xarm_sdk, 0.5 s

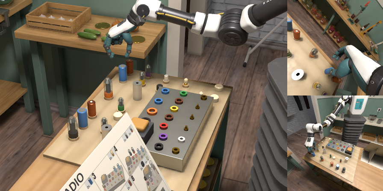R 566 -499 150, -1 0 -100, 100 -9 -1, 39, tips 15 20 124, 23 74 125, 6 74 125, -10 40 66, -22 39 60. Base. Camera 519 946 882, -2 -84 -53, -100 3 0
arm.set_servo_cartesian([566.1, -499.4, 150.4, -179.7, -0.2, 84.6])
arm.set_gripper_position(350)
arm.move_thumb(15.0, 19.6, 124.3)
arm.move_index(23.5, 74.2, 125.4)
arm.move_middle(6.3, 73.9, 125.2)
arm.move_ring(-9.9, 40.1, 66.0)
arm.move_little(-21.6, 39.1, 59.6)
base.move(0.0, 0.0, 0.0)

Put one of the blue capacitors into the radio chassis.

arm.set_servo_cartesian([559.5, -532.1, 108.4, -180.1, -0.2, 83.4])
arm.set_gripper_position(351)
arm.move_thumb(15.1, 19.2, 124.2)
arm.move_index(23.4, 74.5, 125.5)
arm.move_middle(6.3, 73.3, 124.7)
arm.move_ring(-9.9, 39.5, 66.1)
arm.move_little(-21.2, 38.4, 59.6)
